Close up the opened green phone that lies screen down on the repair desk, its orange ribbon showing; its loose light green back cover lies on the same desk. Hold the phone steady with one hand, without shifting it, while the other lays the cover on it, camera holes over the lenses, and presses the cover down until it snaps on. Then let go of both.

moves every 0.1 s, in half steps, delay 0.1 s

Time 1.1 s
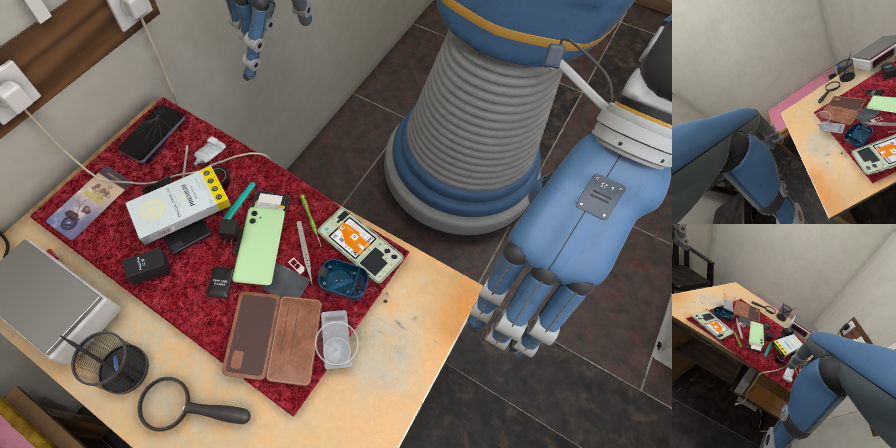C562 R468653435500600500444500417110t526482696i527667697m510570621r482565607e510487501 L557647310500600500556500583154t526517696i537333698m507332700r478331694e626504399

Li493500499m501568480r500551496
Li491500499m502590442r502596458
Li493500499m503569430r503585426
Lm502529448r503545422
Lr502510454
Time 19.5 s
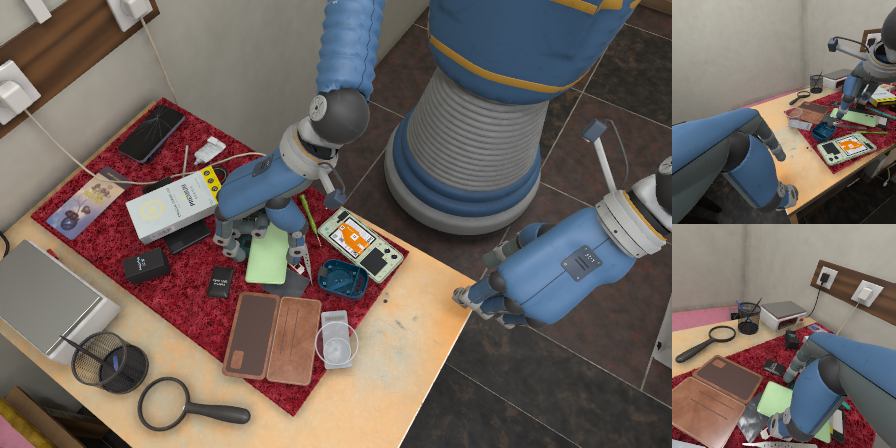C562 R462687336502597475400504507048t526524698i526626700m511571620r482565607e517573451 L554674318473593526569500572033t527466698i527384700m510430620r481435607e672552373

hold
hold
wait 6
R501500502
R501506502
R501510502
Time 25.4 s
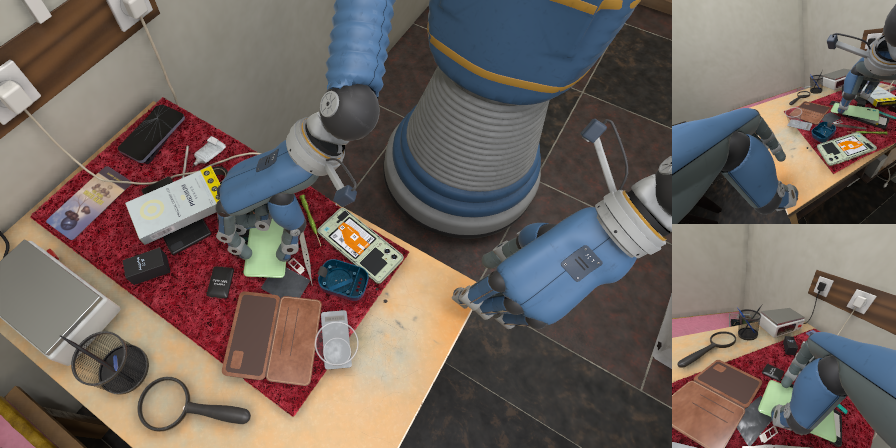C562 R462683336496597474400498507024t526540698i528609699m511572603r482568592e520570451 L554675318473593526569500572033t527466698i527384700m510430620r481435607e672552373

hold
hold
R504494507500504500500
R509492508499506498500
R520488514499514498500
R529486518498520497500
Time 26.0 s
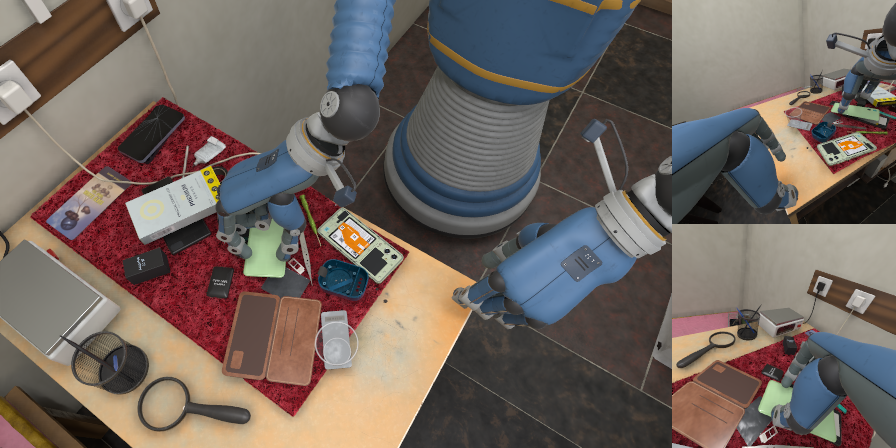C562 R463682336496597474400499509024t526540698i528609699m511572603r482568592e521570451 L554675318473593526569500572033t527466698i527384700m510430620r481435607e672552373

R542488524498530497500
R551488528498538497500e528530481
R559492533498544497500e525540476
R564496535499548498500e522552474
R564498535501550497500e523562473
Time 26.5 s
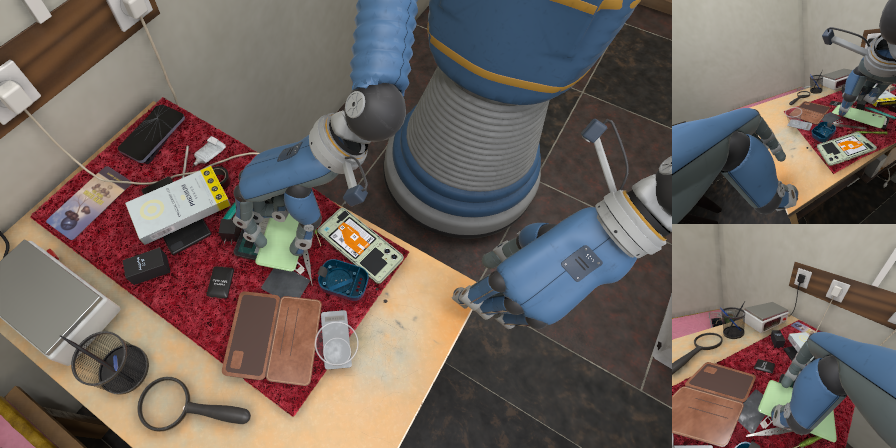C562 R471681341492596473405501530024t526540698i528609699m511572603r482568592e527569449 L554674318473593526569500572033t527466698i527384700m510430620r481435607e672552373

R567502535501550497500e522570471
R566500534501548497500e520576470
R564502535501546497500e520578470
R559502533501544497500
R556506532501540497500
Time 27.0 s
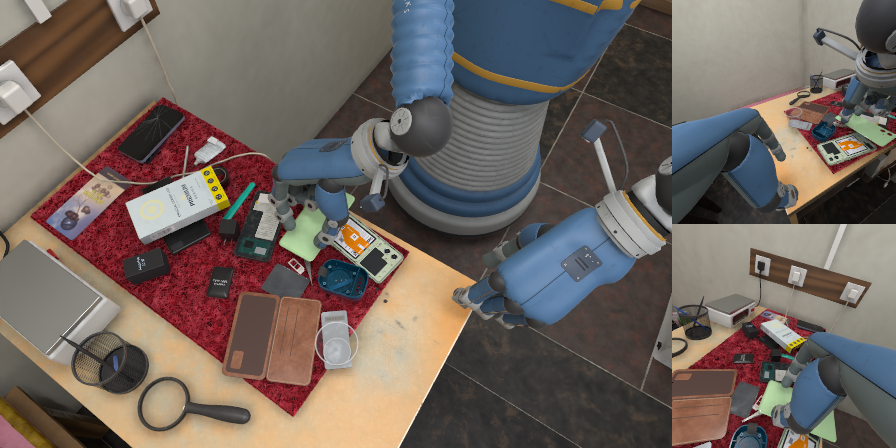C562 R483681347484596476420502560024t526540698i528609699m511572603r482568592e531577445 L554675318473593526569500572033t527466698i527384700m510430620r481435607e672552373

R549510529501536497500
R543516526502532499500
R534522522502526499500
R524528518502520499500
R515530514
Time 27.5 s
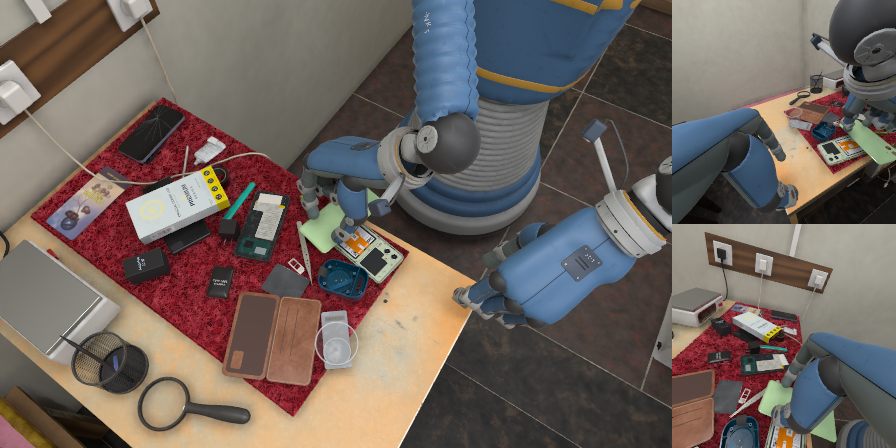C562 R492684351480596481436502576024t526540698i528609699m511572603r482568592e536586442 L554674318473593526569500572033t527466698i527384700m510430620r481435607e672552373

R509528511499506498500
R502520508
R501512506
hold
hold
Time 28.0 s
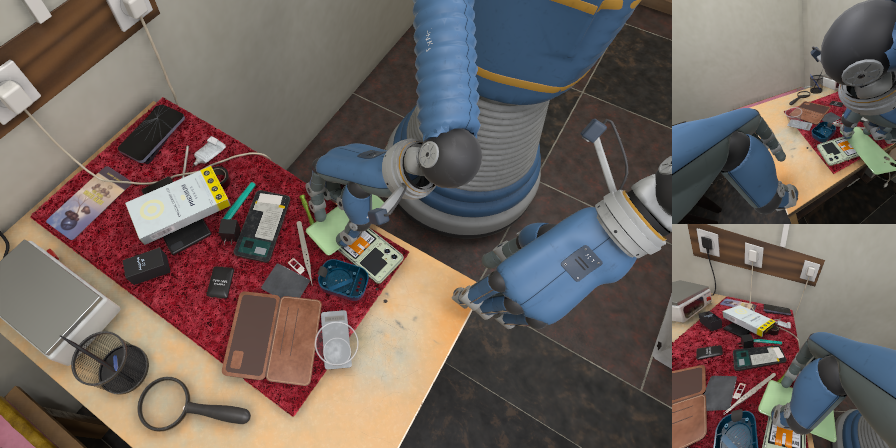C562 R493689352480596481439503579024t526540698i528609699m511572603r482568592e537589441 L554674318473593526569500572033t527466698i527384700m510430620r481435607e672552373

hold
R499496505
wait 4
R499496505
hold
hold
Rt500502499i500499500m500499501r500500501
Rt500498499i499503500m500498507r500498506
Rt500493500i499507501m499500509r500496511
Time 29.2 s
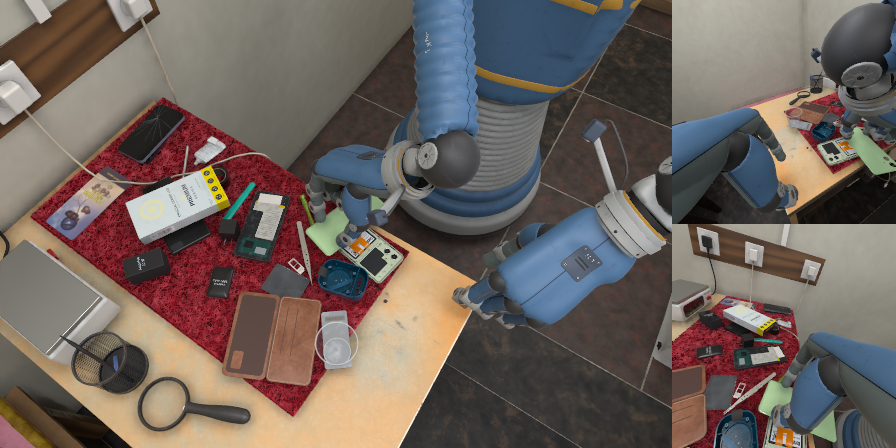C562 R493689352480596481439503579024t526541697i527609699m511571605r482568594e536589441 L554674318473593526569500572033t527466698i527384700m510430620r481435607e672552373

Rt500492501i499508501m499499509r500496511
Rr500499509
Rt500497500i500502500m500500504
Rm500500504
hold
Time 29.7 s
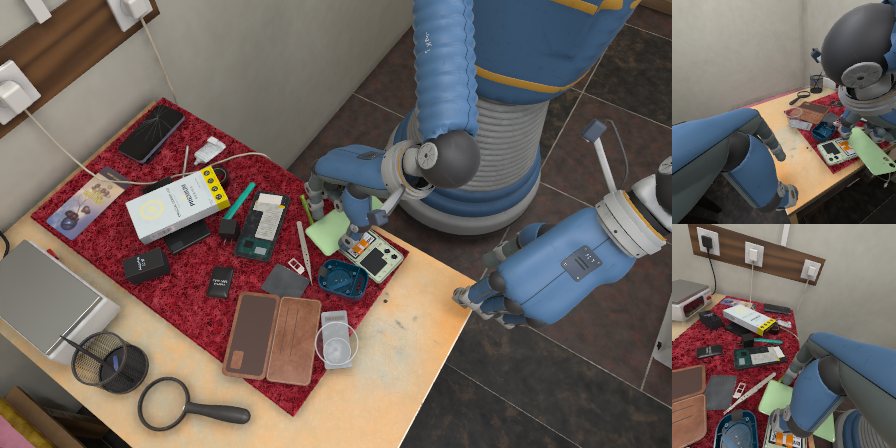C562 R493689352480596481439503579036t526533698i527618700m511570616r482565607e536589441 L554674318473593526569500572033t527466698i527384700m510430620r481435607e672552373

Rm500500504
hold
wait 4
R499492505500498500500
R499484505500494500500
R499472505500482500500
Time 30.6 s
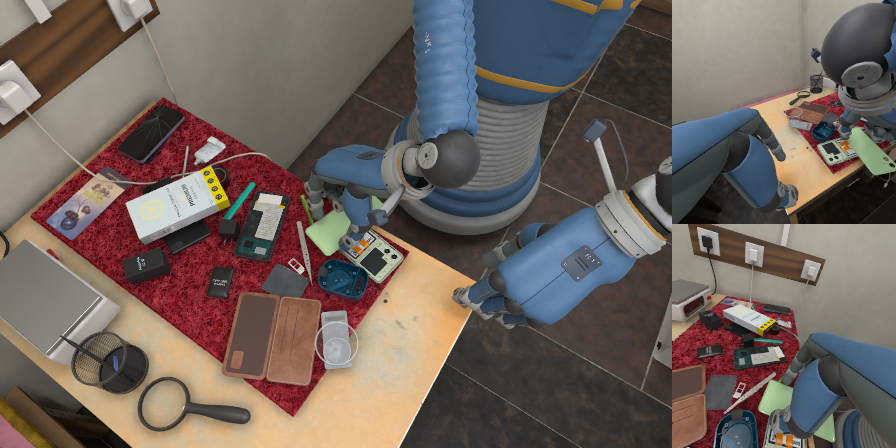C562 R493689352480596481438503578036t526532698i527618700m511570619r482565607e536588441 L554675318473593526569500572033t527466698i527384700m510430620r481435607e672552373

R497464506500466500500e483434519
R498462508500448500500e461408532
R499468510500432500500e449394544
R501476509500422500500e444396551
R502484508502410499500e445400557
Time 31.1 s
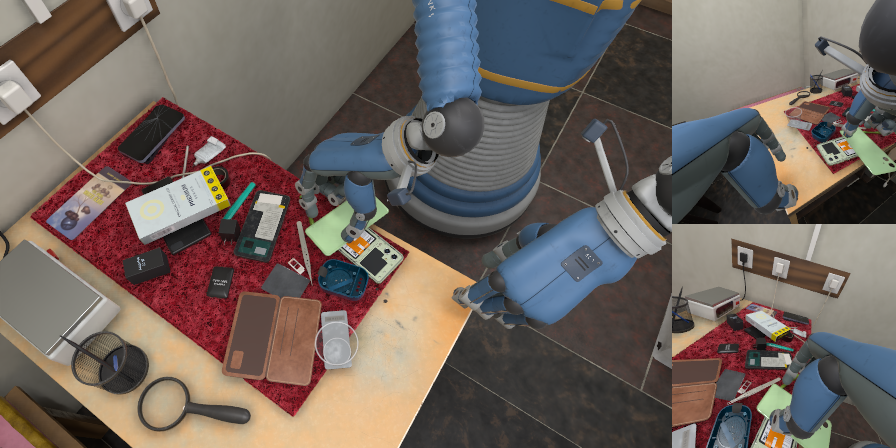C562 R492684352486596475415502553036t526532698i527618700m511570619r482565607e530567449 L554674318473593526569500572033t527466698i527384700m510430620r481435607e672552373

R502486508502402499500e441406562
R502490508502394499500e432418567
R502492508502392499500e422432568
R502494508502390499500e410452568
R502494508502392499500e399470565
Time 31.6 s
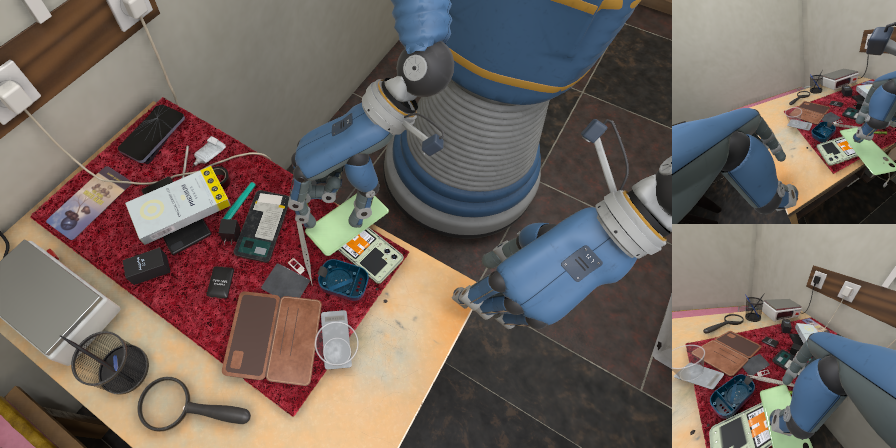C562 R494682352504596474401501486036t526532698i527618700m511570619r482565607e519549463 L554674318473593526569500572033t527466698i527384700m510430620r481435607e672552372

R501496506502392499500e389492564 L491496505501500502500
R501496506500394500500 L483498507505500504500
R500498504500408500500 L477498511506500506500
R499498505497426499500 L474498511507500508500
R498498504497442499500 L472498512507500508500
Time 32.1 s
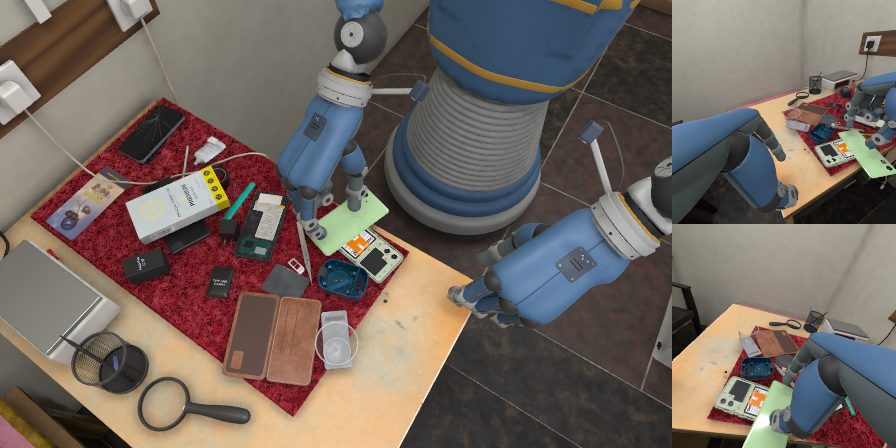C562 R496683353519597484432502427036t526532698i527618700m511570619r482565607e500547475 L550675319471591529569499572033t527466698i527384700m510430620r481435607e672554371

R498498501497452499500 L473500513508500509500
R497498499497454499500 L470500515508500509500
R496498498497454499500 L465500516509498511500
R497498499497454499500 L459500517511500512500
R496498500496454498500 L454502517511500512500
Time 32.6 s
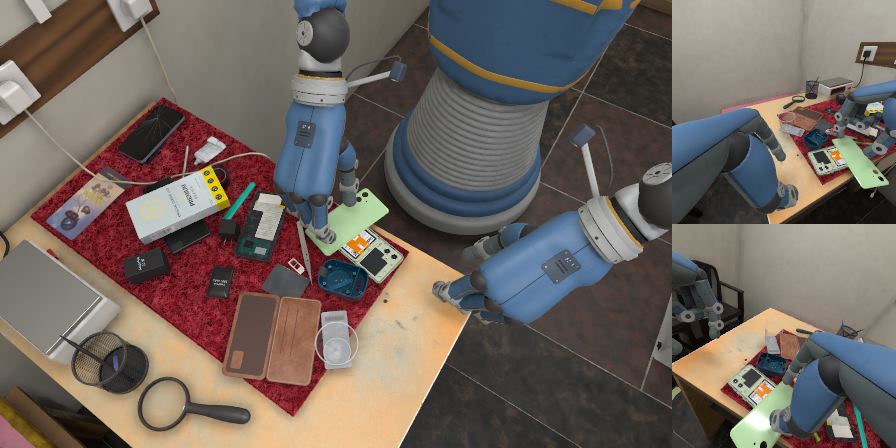C562 R496683353522597491460501408036t526532698i527618700m511570619r482565607e483557482 L544675322466588534569499572033t527466698i527384700m510430620r481435607e672560368

R497498502498454497500 L454502517512500514500
R497500502498452497500 L454506517511498515500
R497500502498448497500 L451510519513498515500
R497500502498444497500 L449516523513498515500
R498502504498440497500 L446520522513500515500
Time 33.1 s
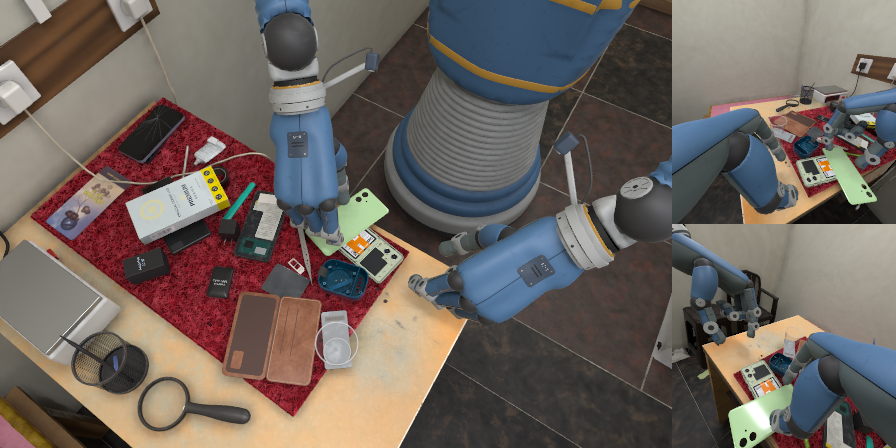C562 R496683353524597500493501400036t526532698i527618700m511570619r482565607e466581489 L534677325459582541569499572033t527466698i527384700m510430620r481435607e671570364

R499504503498436497500 L449528520513500515500
R504506502498430497500 L453534518513500515500
R504508500498426497500 L457540518511498515500
R506512499498424497500 L463544517510498513500
R507516500500430496500 L470542513509498511500
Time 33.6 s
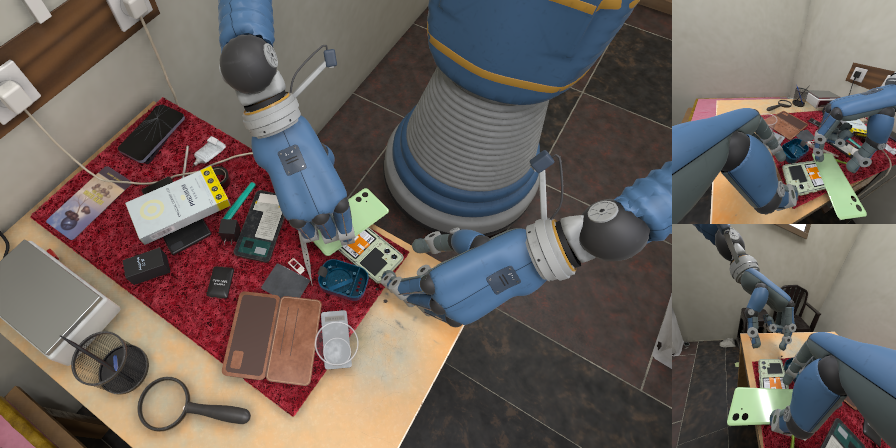C562 R496684353521597510539501408036t526532698i527618700m511570619r482565607e467602482 L525683329453574548570498571033t527466698i527384700m510430620r481435607e669585360

R509516504501444497500 L478536510
R508514507501460497500 L488524507504498507500
R506508506502478499500 L494512506
hold
hold
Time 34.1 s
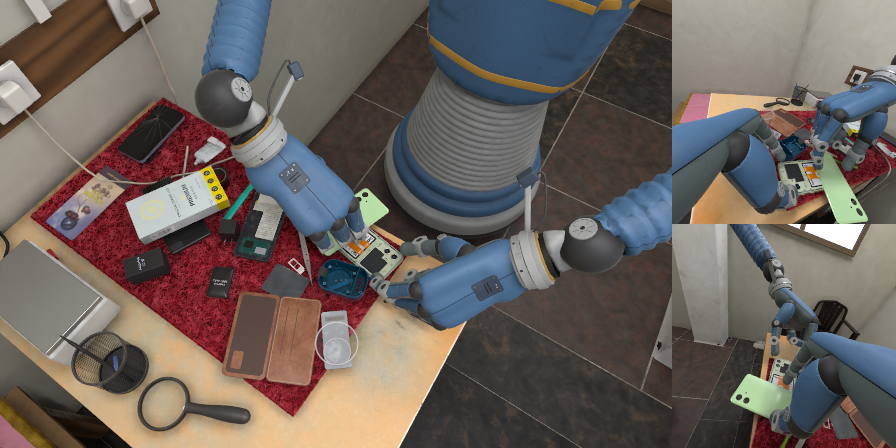C562 R497686353520597515563499422036t526532698i527618700m511570619r482565607e476609470 L522688330450571550570499572033t527466698i527384700m510430620r481435607e669593358

hold
hold
hold
hold
R501502506 L498500504
R500508507497502499500 L496504505
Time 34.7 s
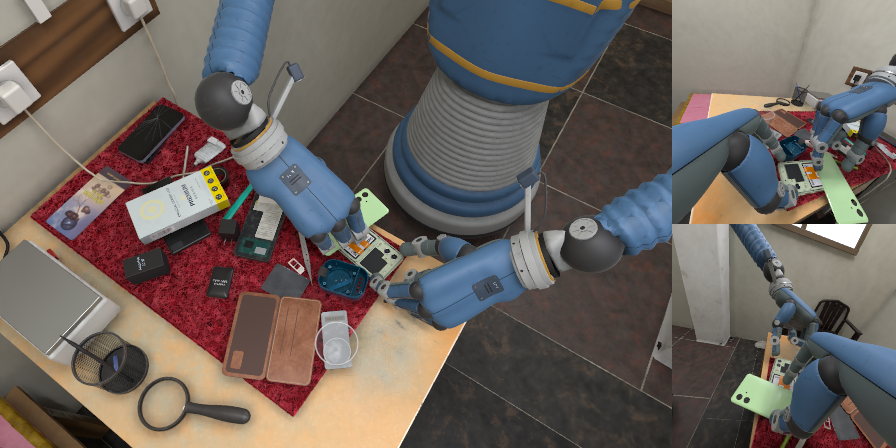C562 R497687353520597516563500422036t526532698i527618700m511570619r482565607e477609470 L521689330450571550569499572033t527466698i527384700m510430620r481435607e669593358

R498514508e509530495 L496508505
R498514508496502498500 L496508505
R500510507 L497506502
L498506501
R500502504 L501506502
